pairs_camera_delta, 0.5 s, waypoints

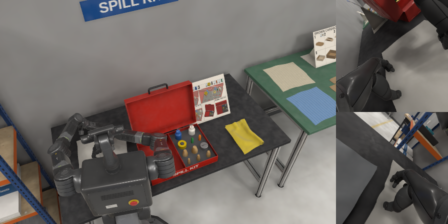R -431 300 1796, 5 70 71, -95 25 -19, 56, tips 14 8 124, 24 86 125, 7 72 125, -10 40 65, -21 39 59. L -482 168 1929, 5 69 72, -95 26 -18, 62, tips 15 -6 124, 23 -78 125, 6 -90 125, -10 -40 65, -21 -39 58. Base. Camera 1484, -5 -70 -71

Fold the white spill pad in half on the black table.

R: position x=+1 y=+3 z=+3 rotation rx=+0.0 ry=+0.3 rz=-0.2 grip=-40 thumb thumb_x=+2 thumb_y=+26 thumb_z=-3 index index_x=-1 index_y=-17 index_z=-1 middle middle_x=-1 middle_y=-14 middle_z=-3 ring ring_x=+0 ring_y=+0 ring_z=-6 little little_x=+1 little_y=+1 little_z=-5 | L: position x=+0 y=+4 z=+2 rotation rx=-0.1 ry=-0.1 rz=+0.1 grip=-40 thumb thumb_x=+1 thumb_y=-25 thumb_z=-3 index index_x=+0 index_y=+16 index_z=-1 middle middle_x=+0 middle_y=+17 middle_z=-1 ring ring_x=+0 ring_y=+0 ring_z=-6 little little_x=+1 little_y=-1 little_z=-4 | base forward=+0 left=+0 turn_left=+0.0
